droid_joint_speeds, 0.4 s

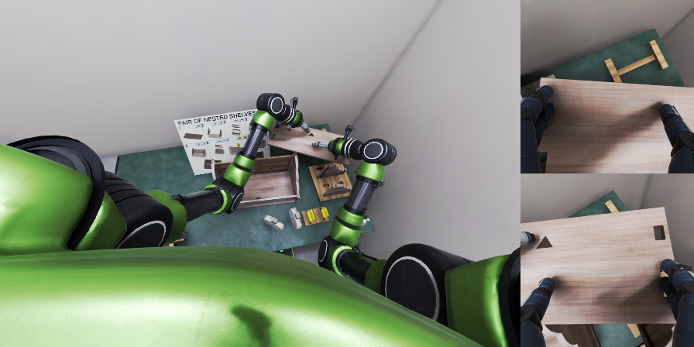R joints 8 3 123 46 -95 92, 556 -196 234, 52 2 -85, -6 -100 -6, 126, tips 0 -72 145, 12 71 147, -12 70 147. L joints -17 22 99 38 -86 100, 638 -18 232, 44 -12 -89, -12 -99 7, 126, tips 0 72 146, 12 -71 146, -12 -70 147. Torso joints 678. Base. Camera 94 12 861, 41 9 -91, 21 -98 0

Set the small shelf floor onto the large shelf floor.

[0.00, 0.00, 0.00, 0.00, 0.00, 0.00, 0.00, 0.000, 0.000, 0.000, 0.000, 0.000, 0.000, 0.000, 0.000, 0.000, 0.00, 0.00, 0.00, 0.00, 0.00, 0.00, 0.00, 0.000, 0.000, 0.000, 0.000, 0.000, 0.000, 0.000, -0.003, -0.002, 0.000, -0.038, 0.023, -0.030]
